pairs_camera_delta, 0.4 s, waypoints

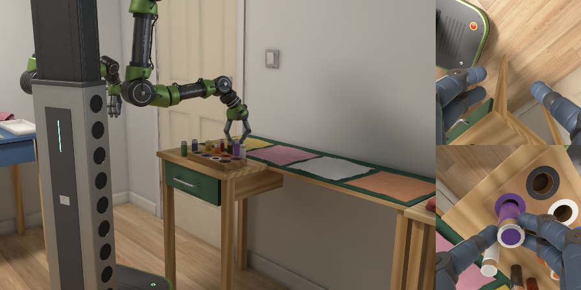R 79 -19 1936, 0 97 24, -99 3 -12, 18, tips 0 -17 145, 12 18 147, -12 17 147. L -476 -150 2211, 0 97 24, 14 -24 96, 45, tips 0 32 146, 12 -30 147, -12 -30 147. Base. Camera 1337, 0 -97 -24

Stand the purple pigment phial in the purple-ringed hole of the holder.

R: position x=-1 y=+3 z=+1 rotation rx=+0.0 ry=+0.5 rz=+0.0 grip=-14 thumb thumb_x=+0 thumb_y=+11 thumb_z=-4 index index_x=+0 index_y=-10 index_z=-3 middle middle_x=+0 middle_y=-11 middle_z=-4 | L: position x=+0 y=+0 z=+0 grip=+1 thumb thumb_x=+0 thumb_y=+0 thumb_z=+0 index index_x=+0 index_y=+0 index_z=+0 middle middle_x=+0 middle_y=+0 middle_z=+0
